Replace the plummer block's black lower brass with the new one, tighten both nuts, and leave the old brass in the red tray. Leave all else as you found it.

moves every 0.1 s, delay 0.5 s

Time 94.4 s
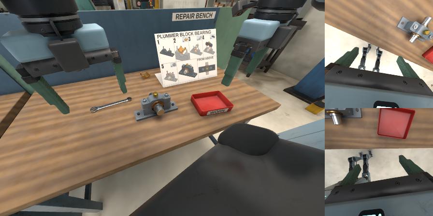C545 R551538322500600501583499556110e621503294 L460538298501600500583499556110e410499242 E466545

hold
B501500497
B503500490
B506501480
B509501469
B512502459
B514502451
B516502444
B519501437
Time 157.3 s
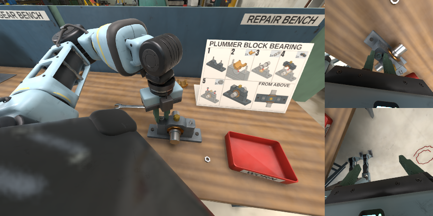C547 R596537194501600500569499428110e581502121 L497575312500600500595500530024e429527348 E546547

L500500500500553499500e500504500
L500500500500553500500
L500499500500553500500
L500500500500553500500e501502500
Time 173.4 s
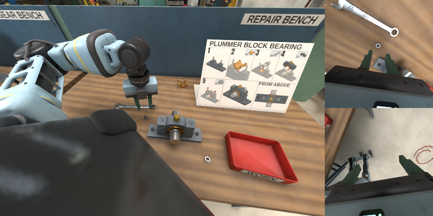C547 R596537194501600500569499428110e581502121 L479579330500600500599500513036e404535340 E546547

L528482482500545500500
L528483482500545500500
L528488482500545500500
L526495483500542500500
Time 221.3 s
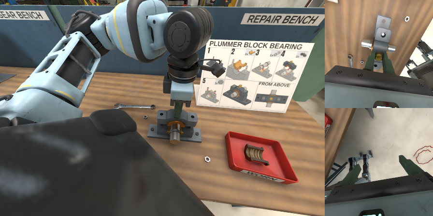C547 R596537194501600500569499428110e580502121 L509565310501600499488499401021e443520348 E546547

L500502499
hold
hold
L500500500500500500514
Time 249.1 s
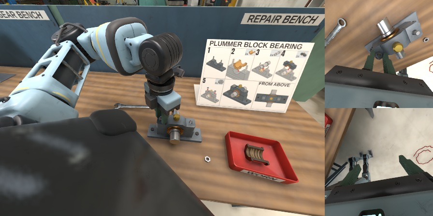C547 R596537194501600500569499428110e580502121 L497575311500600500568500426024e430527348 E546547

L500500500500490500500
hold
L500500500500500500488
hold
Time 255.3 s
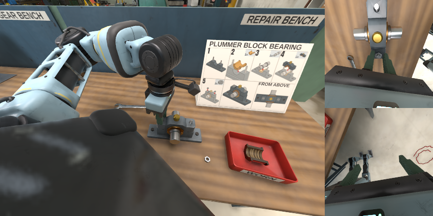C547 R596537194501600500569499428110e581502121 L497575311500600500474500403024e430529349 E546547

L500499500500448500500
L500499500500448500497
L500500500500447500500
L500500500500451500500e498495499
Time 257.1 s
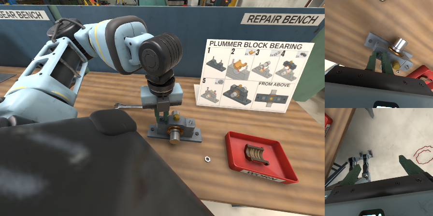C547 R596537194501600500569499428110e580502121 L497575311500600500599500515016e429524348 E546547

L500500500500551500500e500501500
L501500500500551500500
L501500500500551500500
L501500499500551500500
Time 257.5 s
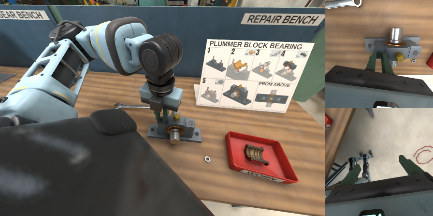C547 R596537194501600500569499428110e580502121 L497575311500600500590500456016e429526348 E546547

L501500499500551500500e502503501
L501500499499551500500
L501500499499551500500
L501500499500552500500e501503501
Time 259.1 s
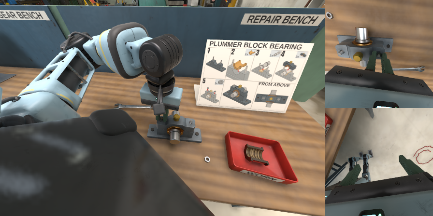C547 R596537194501600500569499428110e581502121 L497575312500600501405500532016e431533349 E546547

L500500499
hold
hold
L500500499500502500510
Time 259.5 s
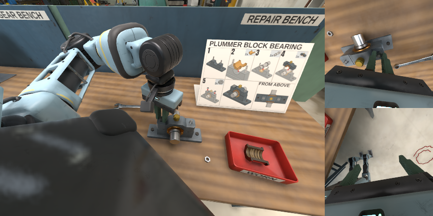C547 R596537194501600500569499428110e581502121 L497575312500600500418500558016e431533349 E546547

hold
hold
hold
L500496500
L500487500
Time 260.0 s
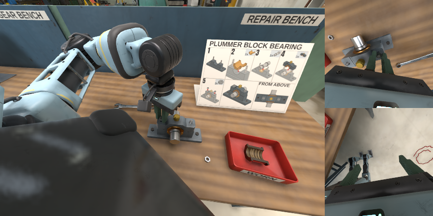C547 R596537194501600500569499428110e581502121 L497575312500600500421500562016e431533349 E546547

L501478500500496500508
L503471499500489500500e505481498
L509475494500477500500
L520489486500464500500
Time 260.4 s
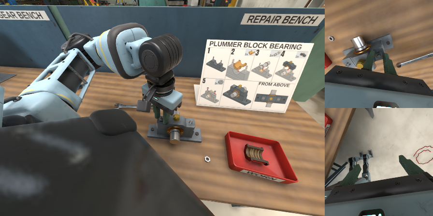C547 R596537194501600500569499428110e580502121 L496575311500600500422500563026e431533349 E546547

L529502481500457500500
L531508479500455500500
L531510479500454500500e540489495
L530510480500453500500e537487493
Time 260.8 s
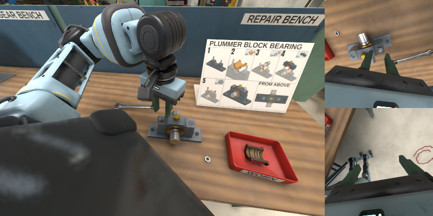C547 R596537194501600500569499428110e580502121 L498564311500600500415500553034e433528349 E546547

L530510480500453500500e537489491
L530510479500454500500e537490489
L531511479500454499500e536491487
L530511480500454499500e534493486
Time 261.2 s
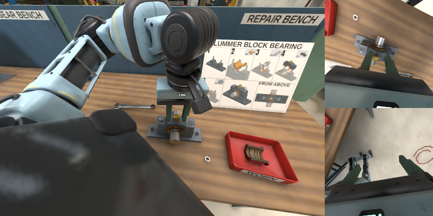C547 R596537194501600500569499428110e580502121 L510565302500600500400500491034e447523349 E546547

L527515481500454500500e532495486
L524522484500454500500
L518528489500456499500
L509531494500458499500
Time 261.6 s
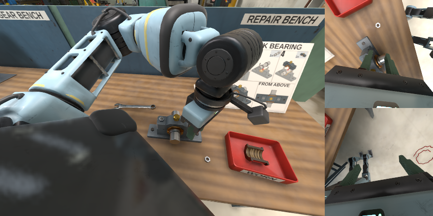C547 R596537194501600500569499428110e580502121 L524570293499600500430500428034e464518345 E546547

L503528497500465499500
L500523499500474500500e504507500
L500515500500485500500e503503499
L500508500500494499500
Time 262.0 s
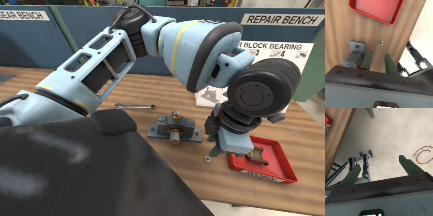C547 R596537194501600500569499428110e580502121 L535578286499600500493500400034e479516339 E546547

L500503500
hold
L500500500
hold
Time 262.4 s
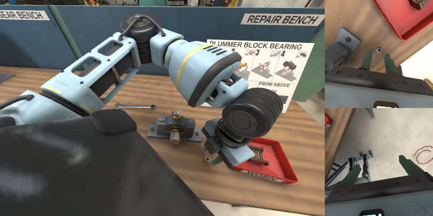C547 R596537194501600500569499428110e581502121 L537590284499600500539500408034e483520338 E546547

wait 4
L500504500500501501496
L500509500
L500512500500501500500
L500511500
L500509500
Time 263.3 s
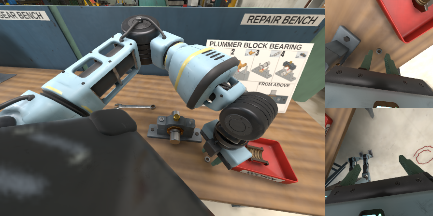C547 R596537194501600500569499428110e581502121 L537591284500600500541500409034e484521338 E546547

L500507500
L501504500
hold
hold
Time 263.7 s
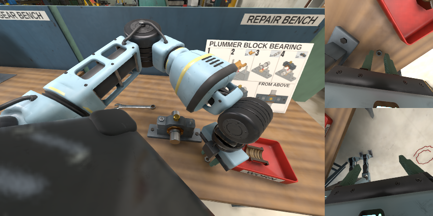C547 R596537194501600500569499428110e581502121 L537595284500600500540500408030e484523338 E546547

L500500500500500500481
hold
hold
hold
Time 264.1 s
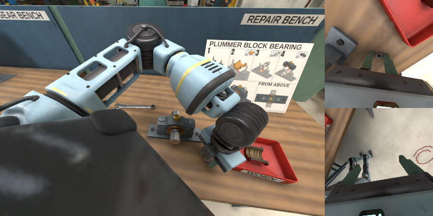C547 R596537194501600500569499428110e581502121 L537598284500600500540500408030e485525338 E546547

hold
L500500500500500500493
hold
L500500500500500500504
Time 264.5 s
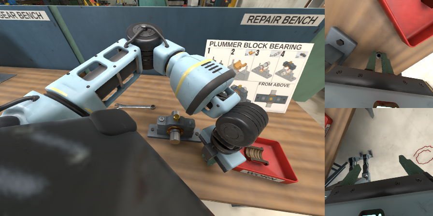C547 R596537194501600500569499428110e581502121 L537598284500600500540500408016e485525338 E546547

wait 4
L500490500
L500479500
L499469502500499500500e493482499
L498465504500495500500e490478499
L496467508500478500500e486477500
L493473512500460500500
L490478517500452500500
L487483521500450500500
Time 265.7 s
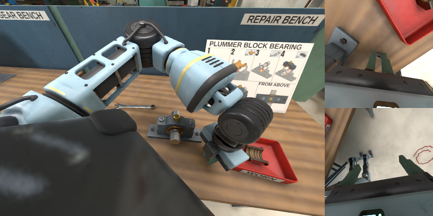C547 R596537194501600500569499428110e581502121 L537593284500600500540500408016e484523338 E546547

L486487524500450500500e472486505
L485489524500451500500
L485489524500451501500
L486490525500451501500
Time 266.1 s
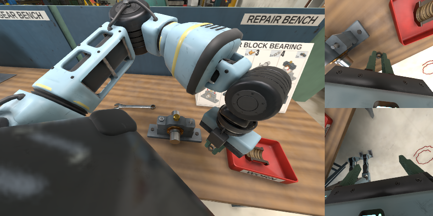C547 R596537194501600500569499428110e580502121 L535579288500600500567500426016e478513338 E546547

L487491523501455500500e475491501
L489492519501462500500e478491500
L492494513500478500500
L496497508
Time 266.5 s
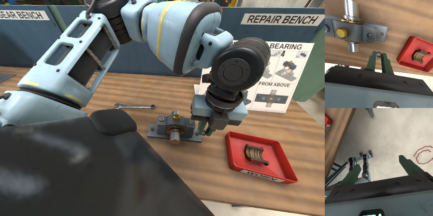C547 R596537194501600500569500428110e581502121 L529572298500600500600500493016e466507340 E546547

hold
hold
hold
hold
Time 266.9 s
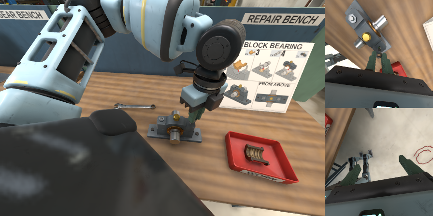C547 R596537194501600500569500428110e580502121 L523568307500600500582500557016e455504341 E546547

hold
hold
hold
L501502498
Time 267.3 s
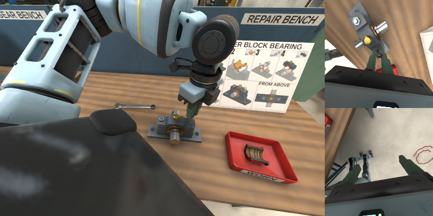C547 R596537194501600500569499428110e580502121 L522567309500600500579500561016e453504342 E546547

L502504497
L501507498
L500510500
L500511500
L500510500
L500508500
L500507500
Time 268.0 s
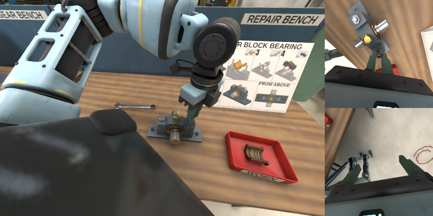C547 R596537194501600500569499428110e580502121 L523569309500600500579500561016e454504342 E546547

hold
hold
L500503500500522500500e500504502
L500503500500545500500
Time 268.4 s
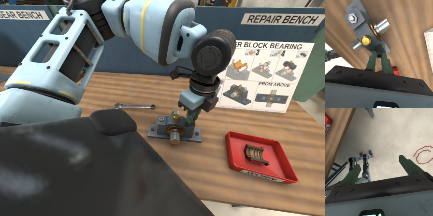C547 R596537194501600500569499428110e580502121 L523573309500600500579500561016e455506342 E546547

L500503500500553500500e501510504
L500503500500554500500
L500503500500555500500e501509503
L500503500500555501500
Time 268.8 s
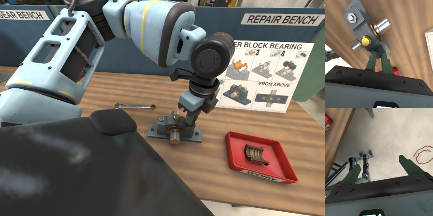C547 R596537194501600500569499428110e581502121 L523574309500600500582500558016e455507343 E546547

L500503500500554501500
L500503500499554500500e501510503
L500503499499554500500
L499502500500554501500e502507502
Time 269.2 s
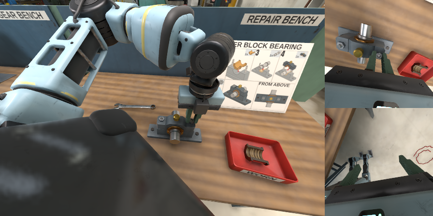C547 R596537194501600500569499428110e581502121 L523574309500600500598500483016e455511344 E546547

L499502500500555501500
L500502500500555500500
L500502500500554500500e501508502
L500502500500554501500
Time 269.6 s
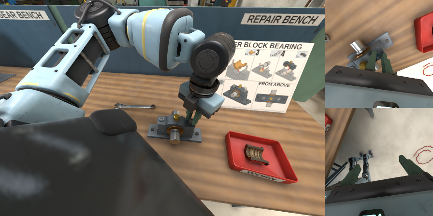C547 R596537194501600500569499428110e580502121 L523574309500600500555500416016e455514346 E546547

L500502500500555501500e501507502
L500502500500555500500
L500502500500554500500
L500502500500554500500e501506501
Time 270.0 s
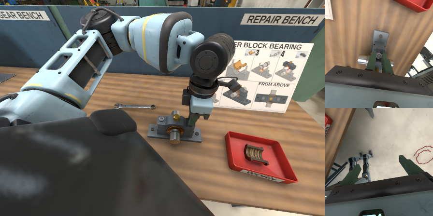C547 R596537194501600500569499428110e581502121 L523574309500600500476500403016e456518347 E546547

L500502500499554500500
L500502500500554501500
L500502500500555500500e501506501
L501502499500555500500
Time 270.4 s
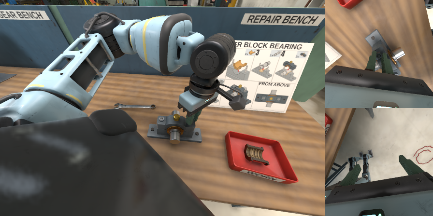C547 R596537194501600500569499428110e581502121 L523574309500600500413500451016e456521347 E546547

L501502499500554500500
L501502499499554500500e501507501
L501502499499554500500
L501502499499554500500
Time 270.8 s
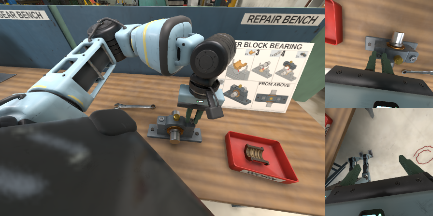C547 R596537194501600500569499428110e580502121 L522574309500600500404500529016e457524348 E546547

L501502499499555500500e502506500
L501502499499551500510
L501502499500532500508
L501502499
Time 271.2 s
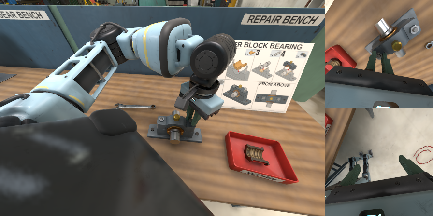C547 R596537194501600500569499428110e581502121 L522574309500600500456500590016e458527348 E546547

L500500500500502500500
L500500500499497500500
L500500500499478500500
L500500500500457500500e499494500
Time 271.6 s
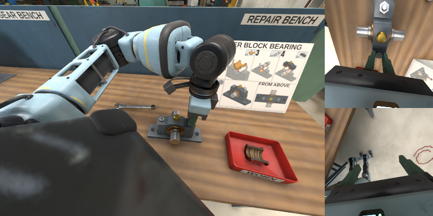C547 R596537194501600500569499428110e581502121 L523575309500600500529500596026e458529349 E546547

L500499500500448500500
L500499500500447500500e498492499
L500500500500448500500
L500500500501447500500
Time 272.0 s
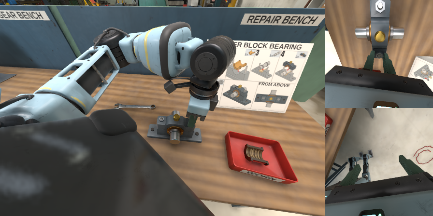C547 R596537194501600500569499428110e581502121 L523575309500600500527500596024e458530349 E546547

L500499500500447500500e500492498
L500500500500447500500
L500500500500447500500
L500500500500448500500e498493499
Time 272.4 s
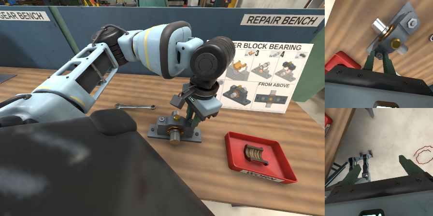C547 R596538194501600500569500428110e581502121 L523575309500600500453500588024e458528348 E546547

L500500500500447500500
L500499500500447500500
L500499500500447500500e500492498
L500500501500447500500
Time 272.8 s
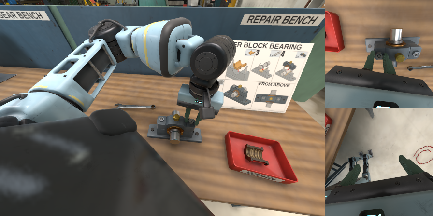C547 R596537194501600500569499428110e581502121 L523575309500600500404500526024e457525348 E546547

L500500500500448500500e498490498
L499500500500447500500
L500499500500447500500
L500500500500447500500
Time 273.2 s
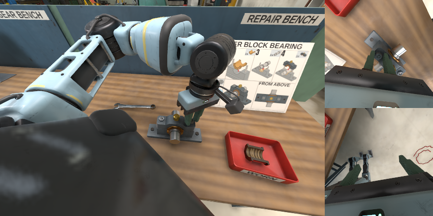C547 R596537194501600500569499428110e580502121 L523574308500600500414500449024e457522347 E546547

L500500500500447500500e500491497
L500500500500447500500
L500499500500447500500
L500500500500448500500e499490497
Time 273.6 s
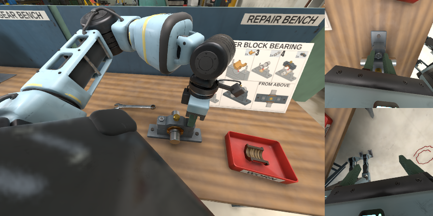C547 R596537194501600500569499428110e581502121 L523574308500600500477500403024e456518347 E546547

L500500501500448500500
L500500500500447500500
L500500500500447500500e499491497
L499500500500451500500
